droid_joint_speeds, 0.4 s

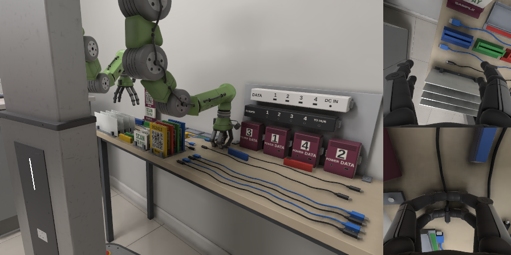R joints 16 -2 31 69 139 121 -40, 484 -305 -4, 0 2 -100, -96 29 0, 0, tips 18 -5 129, 18 4 129, -18 10 129, -18 -11 129. L joints 17 46 -27 101 75 -165 149, 560 342 143, 2 1 -100, 1 -100 -1, 126, tips 18 74 147, 18 -74 147, -18 -74 147, -18 74 147. Torso joints 733. Base. Camera -489 -654 367, 86 45 -26, 47 -88 2

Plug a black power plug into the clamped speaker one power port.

[0.00, -0.05, 0.10, 0.04, -0.09, 0.15, -0.07, 1.00, 0.000, 0.000, 0.000, 0.000, 0.001, 0.003, 0.000, 0.000, 0.000, 0.000, 0.000, 0.003, 0.00, 0.00, 0.00, 0.00, 0.00, 0.00, 0.00, 0.00, 0.000, 0.000, 0.000, 0.000, 0.000, 0.000, 0.000, 0.000, 0.000, 0.000, 0.000, 0.000, 0.000, 0.000, 0.000, 0.000]
